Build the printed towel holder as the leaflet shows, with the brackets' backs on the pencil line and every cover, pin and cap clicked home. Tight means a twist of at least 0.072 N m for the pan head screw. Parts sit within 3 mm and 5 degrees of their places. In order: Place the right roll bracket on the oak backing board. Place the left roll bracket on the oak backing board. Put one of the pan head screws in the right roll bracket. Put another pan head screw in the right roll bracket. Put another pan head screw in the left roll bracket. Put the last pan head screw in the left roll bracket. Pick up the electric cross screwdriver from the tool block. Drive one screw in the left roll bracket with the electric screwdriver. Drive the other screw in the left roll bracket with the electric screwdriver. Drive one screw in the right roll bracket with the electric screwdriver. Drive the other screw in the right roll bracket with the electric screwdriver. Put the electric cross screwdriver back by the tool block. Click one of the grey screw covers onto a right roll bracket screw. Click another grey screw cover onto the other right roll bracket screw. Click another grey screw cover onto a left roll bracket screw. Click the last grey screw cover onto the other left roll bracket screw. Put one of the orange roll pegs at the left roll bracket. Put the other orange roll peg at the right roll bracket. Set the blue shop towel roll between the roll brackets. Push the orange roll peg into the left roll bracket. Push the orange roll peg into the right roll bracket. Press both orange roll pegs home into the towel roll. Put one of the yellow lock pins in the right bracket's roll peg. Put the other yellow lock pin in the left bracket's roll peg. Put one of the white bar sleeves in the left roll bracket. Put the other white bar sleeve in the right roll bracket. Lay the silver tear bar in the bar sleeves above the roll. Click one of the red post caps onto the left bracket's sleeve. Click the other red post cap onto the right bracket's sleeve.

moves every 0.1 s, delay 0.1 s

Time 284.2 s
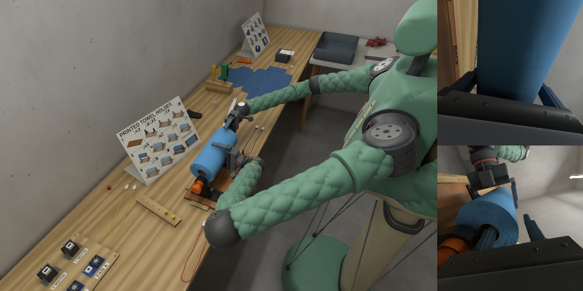C542 R509722524456500410500400500056e650709620 L492732500409500542500400500110e505685366

hold
R501499500
R503499503504500498500
R504499506509500496500
R505498509514500494500
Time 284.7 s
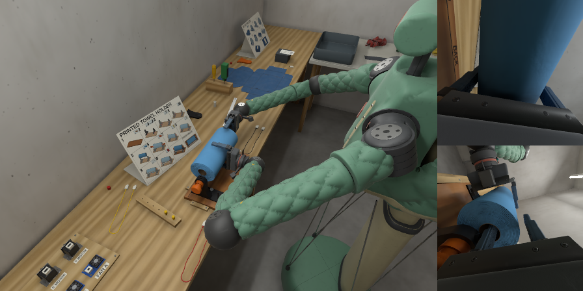C542 R509722525456504410498400496056e650705623 L492732500409500542500400500110e505685366

R506499509517499492500
R506497509518500491500
R505495507518500491500
R504491505518500492500e480451512
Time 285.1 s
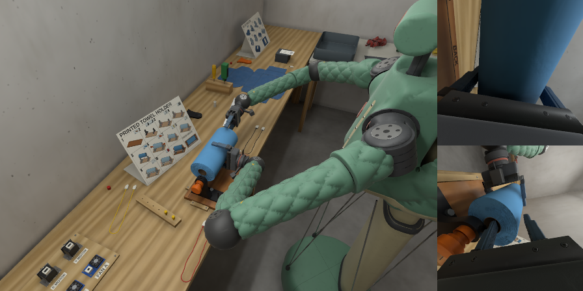C542 R511722529458529414487404473056e646682632 L492732500409500542500400500110e505685366

R503485503519499492500e478456507 L501499499
R506476499518497491500e476453505 L502503498500499500500
R509467493516494491494e472450502 L503508498500498501500
R502464480515491491500 L503512498500498501500
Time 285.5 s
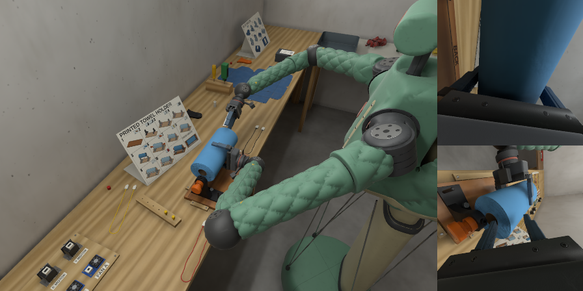C542 R513715530465555424478416450056e639661636 L493733500409500542500400500110e506687366

R493466467514489491500 L503512498500498501500
R483474457513488491494 L503513498499498500500
R477480454513488492500 L502512498499498500500
R474486452513489493494 L502510498
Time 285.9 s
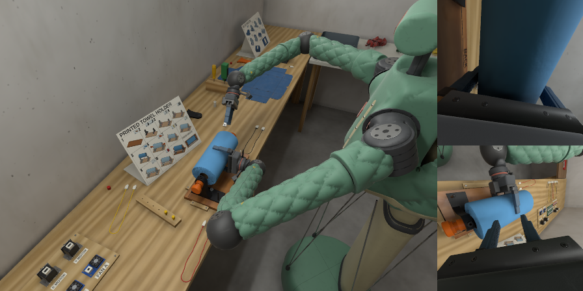C542 R509703517484572432477431432044e614646627 L494739499408500539501400501110e507691368

R474489453514489494500 L503507498500498500500
R475493453514489495494e432477449
R474495453514489495500
R473500453514489496494
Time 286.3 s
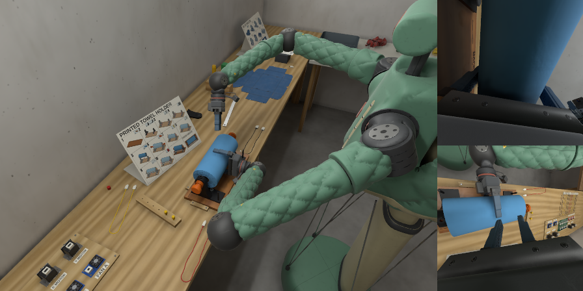C542 R497699498501585447484448416032e587635607 L494742499407500537500400501110e508693369

R473504454514489497500
R474508455515489497494
R475510456515490497500
R477515457515490498494
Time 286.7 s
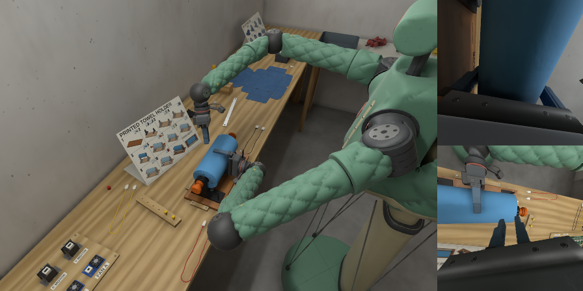C542 R485702478514593467496467406020e565630580 L494742498407500537500400501110e508693369

R478521458514489499500 L502498501
R480526461514489500495
R483530463515489501500
R486537464515489501497
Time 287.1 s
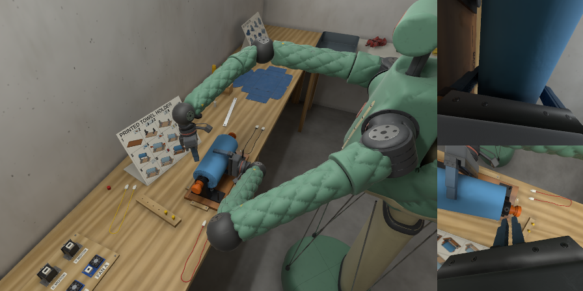C542 R475712461520598490510487401009e551630550 L494742498407500537500400501110e507693369

R489541468515489501500
R493545473514489502497
R497545479514490503500
R500540486512491503500e495523447
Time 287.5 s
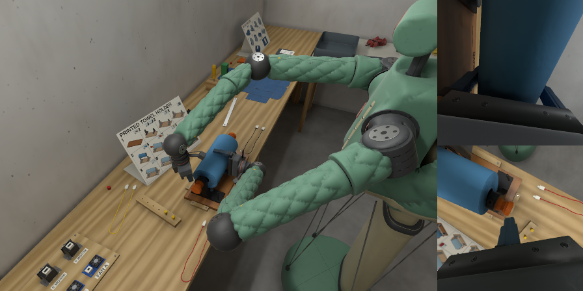C542 R470730447518597513526508404000e545638524 L494742498407500537500400501110e507693370

R502532491509493503500
R503523495506495502500
R503515497504497502500e500525481
R502506499502498501500
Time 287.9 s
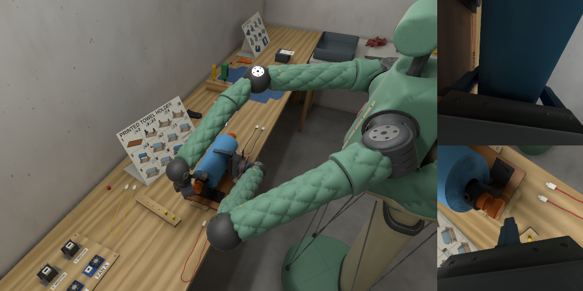C542 R470743444514595527534521408000e545643514 L494742499407500537500400501110e507693370

R502502500
hold
hold
hold
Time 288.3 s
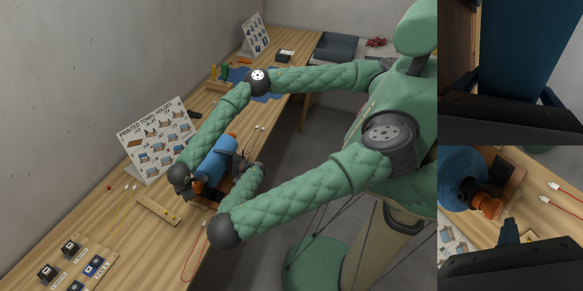C542 R470744443513595528535522409000e545644514 L494742498407500537500400501110e507693370

hold
R502498501
R503499502
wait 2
R502498501
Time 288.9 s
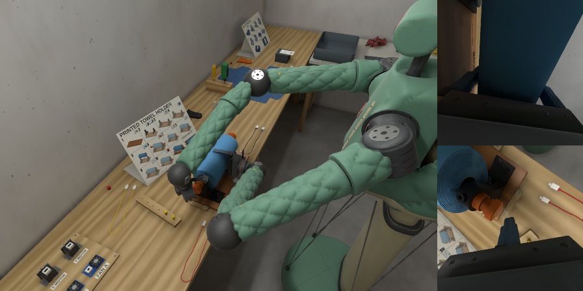C542 R471744444513595528535522409000e545644514 L494742499407500537500400501110e507693370

hold
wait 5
R503497505 L500498501500502501500
R505496509 L499497502500503501500e497494499
R505496510 L498497503500503500500
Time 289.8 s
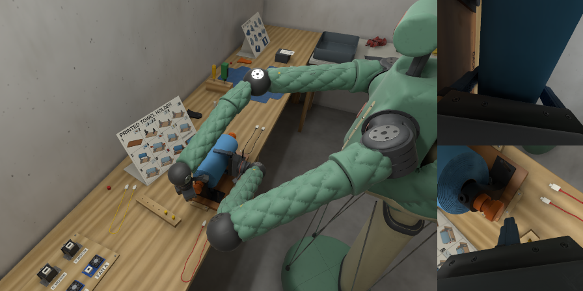C542 R471744445513595528535522409000e545643517 L493742499408499539501400501110e507692369

R505496508 L499497503
R504496507 L500497501501501500500
R505496506
R505497506
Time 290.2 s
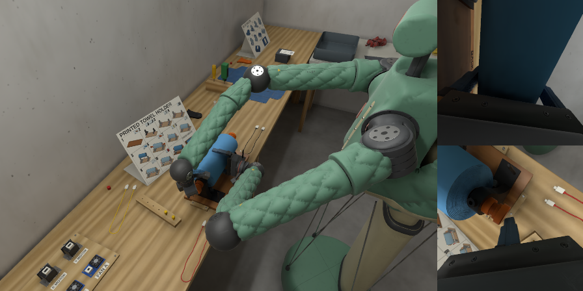C542 R472743448513595528535522409000e545642520 L493742499409500541501400500110e507691369

R504497506
R504498507
R505498508
R505499507
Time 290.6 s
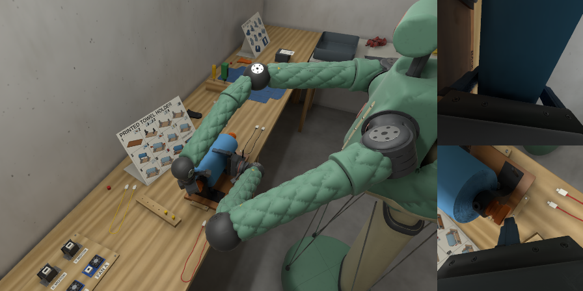C542 R474743451513595528535522409000e545641523 L493742499409500541500400500110e507691369

R505499507
R505498506
R504498506
R504498505
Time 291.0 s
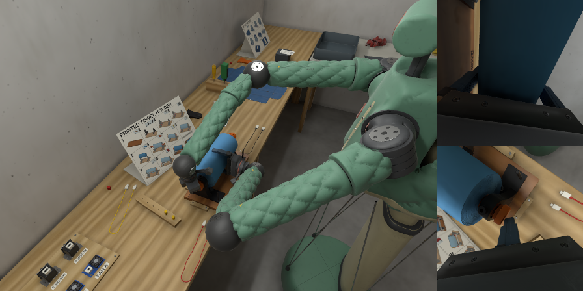C542 R475743453513595528535522409000e546640526 L493742499409500541500400500110e507691369

R504499506
hold
hold
R503500503501500500500
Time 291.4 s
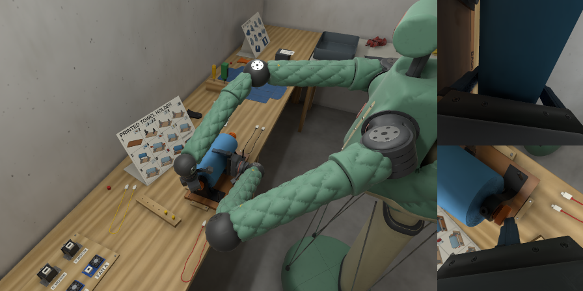C542 R475742454513595528536522409000e546640527 L493742499409500541500400499110e507691369

hold
hold
hold
R499495494499501500500
R496488487498502500500
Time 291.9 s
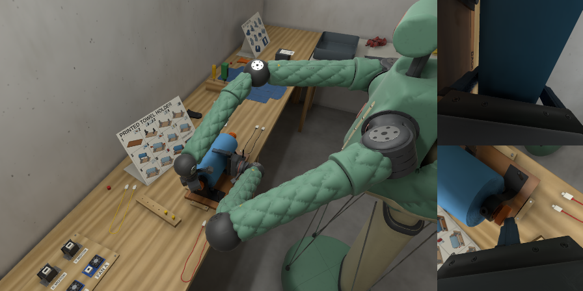C542 R475742453513595528535522409000e546640526 L493742499409500541500400500110e507691369

R498472487494504498500
R504458495489507497500
R511451511485510497500
R517453523484511497500
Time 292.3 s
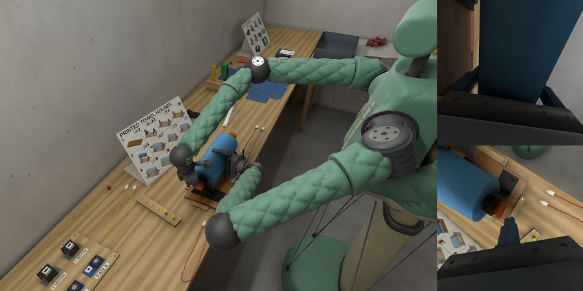C542 R476728451518597513527508404000e547635535 L493742499409500541500400500110e507691369

R521460535483511497500
R524469541483511498500
R525478545484511498500
R526483546484511499500e531513568
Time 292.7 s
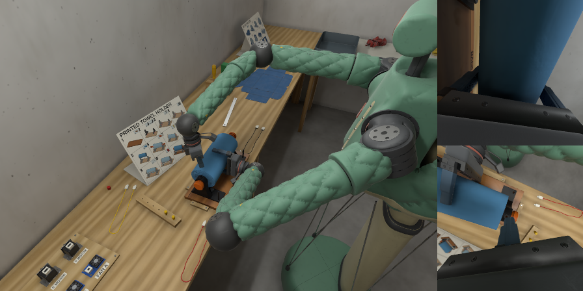C542 R484715467520597487512485402000e557633566 L493742499409500541500400500110e507691369

R526488548483511500500e537516569
R525492549483510500500
R525496550483510501500
R525498549484510501500
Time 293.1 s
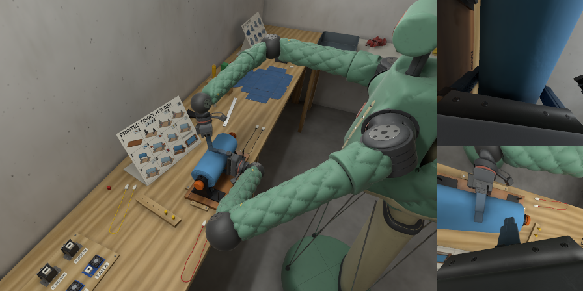C542 R494711487516591462498462408000e575639595 L493742499409500541500400500110e507691368

R525500550484511502500
R523502548484510503500
R523506550484511504500
R523507551484511504500
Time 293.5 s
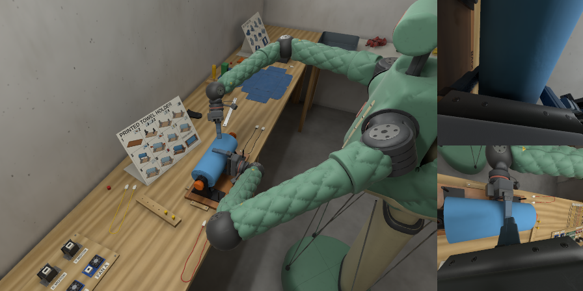C542 R504713507504580441486442420000e601651618 L493742499409500541500400500110e507691368

R522509550484510505500
R522512549484510505500e562533529
R521515547485510506500
R520517548485511507500
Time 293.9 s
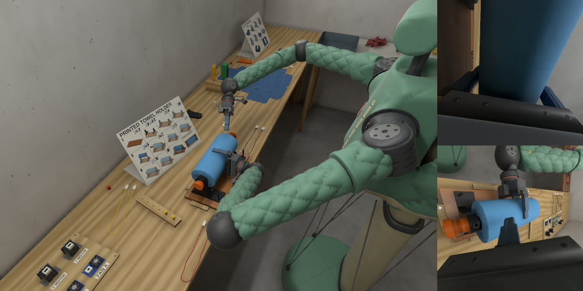C542 R513718528489565425481424438000e628663631 L493742499409500541500400500110e507691368

R519522546485511507500
R518526543486510507500
R515531536487510508500
R512537530488510508500
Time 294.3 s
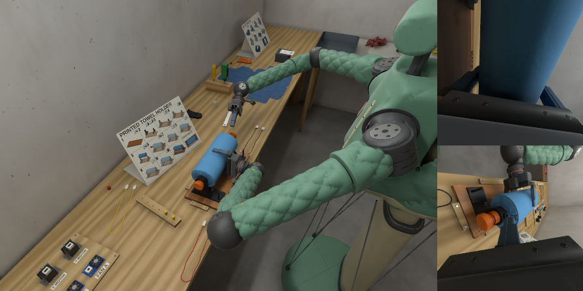C542 R520729546470546416482411457000e653677635 L493742500409500541500400500110e507691368

R507537518490508506500
R502533507493505504500
R499523500497503503500
R499516498499501502500
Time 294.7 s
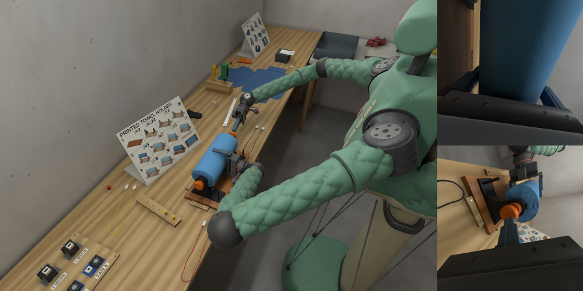C542 R521743552461535415485406468000e661690632 L493742500409500541500400500110e507691368

R501507498
R501501498
hold
hold
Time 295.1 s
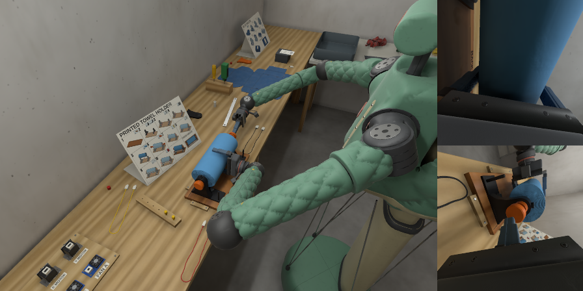C542 R521745552460534415486406469000e661692632 L493742500409500541500400500110e507691368

hold
hold
R499498497
R499498496
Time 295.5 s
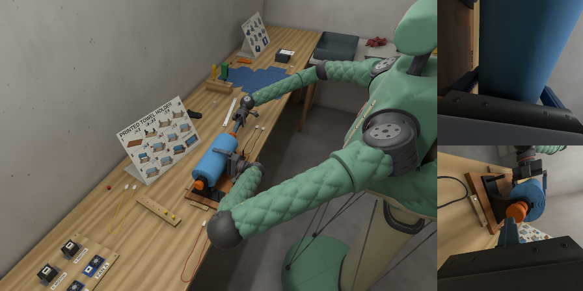C542 R521745552460534415486406469000e661692631 L493742500409500541501400500110e507691368

hold
hold
hold
hold
hold
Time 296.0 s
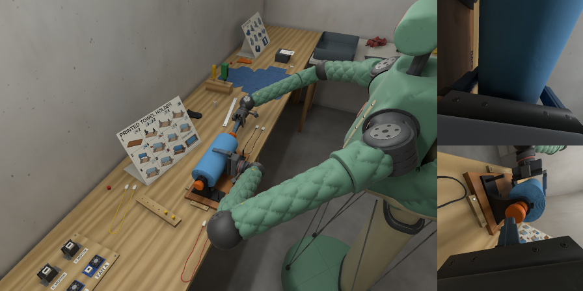C542 R521745551460534415486406469000e661692631 L493742500409500541501400500110e507691368

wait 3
R501499494500501500500 L501499499499500500500
R501499489 L501500499498500501500
R500499489
R498497491
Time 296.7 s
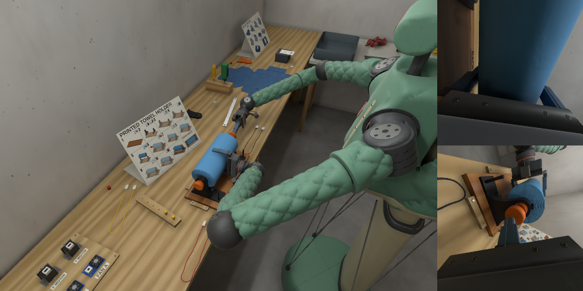C542 R521745549460534415485406469000e660692631 L493742500409500541501400502110e507691368

R497497492e488501497
R497497492e488501497
R497497492e489503497
R497498491e488505496
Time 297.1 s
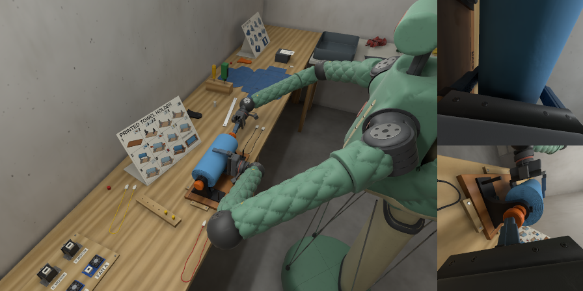C542 R520744546460534415486406469000e658692631 L493742500409500541501400502110e507691369

R497498490e488504496
R497499490
R498499491
R498499492
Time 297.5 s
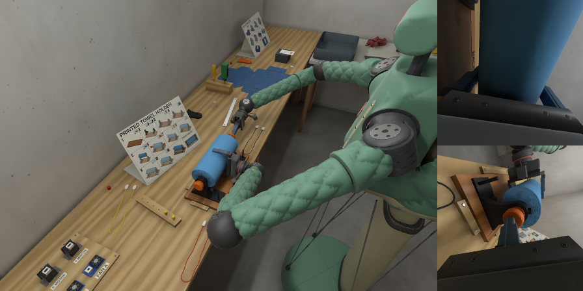C542 R518744543460534415486406469000e656692631 L493743500409500541501400502110e507691368

R498499492
R498499492
R499499494500500500500
hold
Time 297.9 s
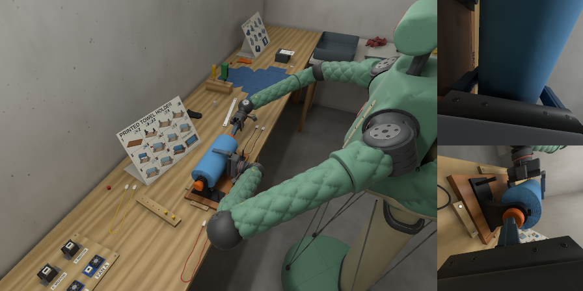C542 R518744542459534415485406469000e655692630 L493743499409500540501400503110e507691368

hold
hold
R502498500
R504497504
R505497507
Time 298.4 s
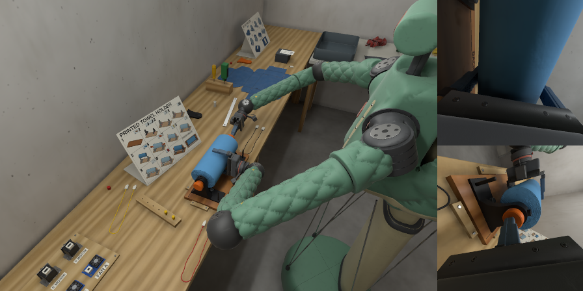C542 R518744542460534415485406469000e656692631 L493743500409500541501400503110e507691368

R505497508 L502497498
R504497505 L507497496
L513497493
L517497491
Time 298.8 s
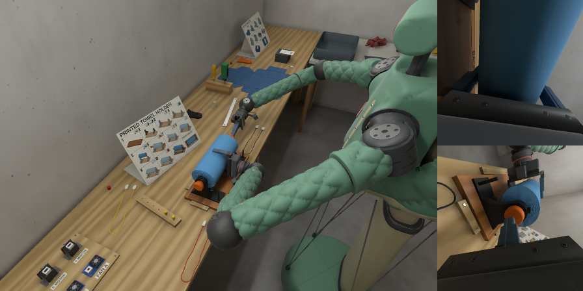C542 R519743545460534415485406469000e658691631 L494742499409500541501400502110e507691368

L521498489e502503498
L522500488e502503498
L525501487e503505498
L531502484e504508496
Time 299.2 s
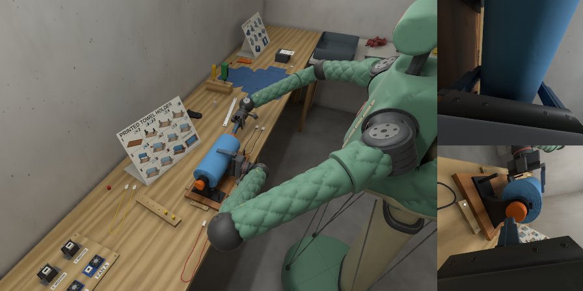C542 R519743545460534415485406469000e658691631 L500742497409499541502400501110e508692366

L533499483500501500500e504506494
L534500484499504498500e504503490
L533501485498508497500e504497483
L519495484497513495500e501480471
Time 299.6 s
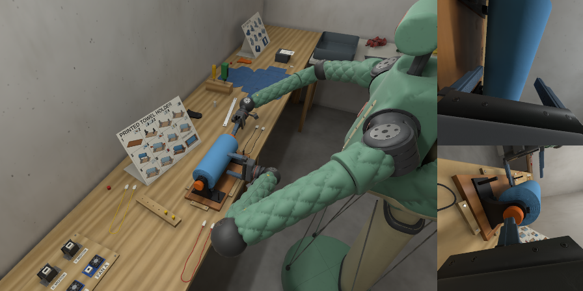C542 R520743545460534415485406469000e658691631 L514742490410502544499400503110e510694361

L504488482497516494460e499462458
L492481479496518494460e501449449
L486478477495518494460e506444445
L482477477495518494460e511443445
